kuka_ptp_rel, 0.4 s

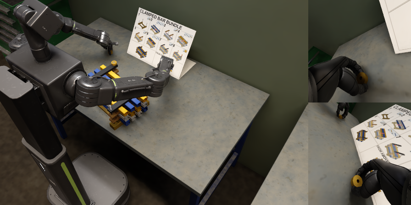R joints 67 25 -90 53 94 -35 -26, 647 -120 18, 0 0 -100, 70 72 0, 27, tips 13 20 104, 20 60 105, 5 59 105, -8 34 55, -18 33 50. L joints 82 32 -122 69 51 -54 105, 631 285 16, 0 -1 -100, -77 -64 0, 28, tips 13 -19 104, 20 -60 105, 5 -60 105, -8 -34 55, -18 -33 50. Torso joints 758. Base. Camera -350 -872 1190, 51 42 -75, 61 -79 -2

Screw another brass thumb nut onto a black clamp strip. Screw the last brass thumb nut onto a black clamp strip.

R: PTP_REL {A1 3.57, A2 4.50, A3 -3.43, A4 9.07, A5 -1.13, A6 -0.34, A7 4.10}
R: GRIP(9.3)
R: SET_thumb({thumb_x 1.1, thumb_y 11.9, thumb_z -3.6})
R: SET_index({index_x -0.2, index_y -6.8, index_z -1.7})
R: SET_middle({middle_x -0.8, middle_y -6.3, middle_z -2.3})
R: SET_ring({ring_x 0.0, ring_y 0.0, ring_z -3.3})
R: SET_little({little_x 1.0, little_y 0.0, little_z -2.7})
L: PTP_REL {A1 4.28, A2 2.45, A3 -2.01, A4 8.48, A5 -1.26, A6 -1.43, A7 1.16}
L: GRIP(8.9)
L: SET_thumb({thumb_x 1.0, thumb_y -12.7, thumb_z -4.3})
L: SET_index({index_x -0.3, index_y 9.7, index_z -2.2})
L: SET_middle({middle_x 0.0, middle_y 8.7, middle_z -2.6})
L: SET_ring({ring_x 0.0, ring_y 0.0, ring_z -1.4})
L: SET_little({little_x -0.4, little_y 0.0, little_z -2.0})
